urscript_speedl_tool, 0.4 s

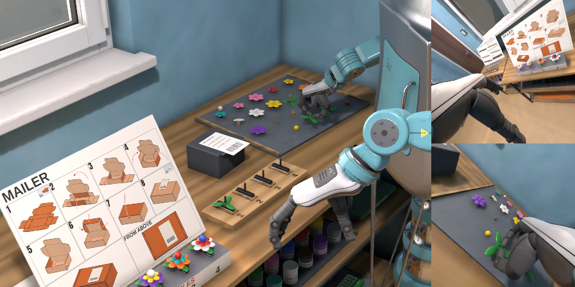R 250 932 1800, 0 100 0, -72 0 69, 0, tips 18 34 106, 19 55 108, 7 44 65. L 131 677 894, 0 100 -1, 100 0 1, 96, tips 15 12 123, 21 -106 124, 4 -106 125. Base. Camera 971, -2 49 87, 100 4 0

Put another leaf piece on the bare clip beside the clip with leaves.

speedl(in_tool([0.204, -0.086, -0.050, -0.01, -0.01, -0.22]), a=5) # right
rq_move(255) # right
set_thumb([0.000, 0.000, 0.000]) # right
set_index([0.000, 0.000, 0.000]) # right
set_middle([0.000, 0.000, 0.000]) # right
speedl(in_tool([0.000, 0.000, 0.000, 0.00, 0.00, 0.00]), a=5) # left
rq_move(0) # left
set_thumb([0.000, 0.000, 0.000]) # left
set_index([0.000, 0.000, 0.000]) # left
set_middle([0.000, 0.000, 0.000]) # left
set_base([0.000, 0.000, 0.000])
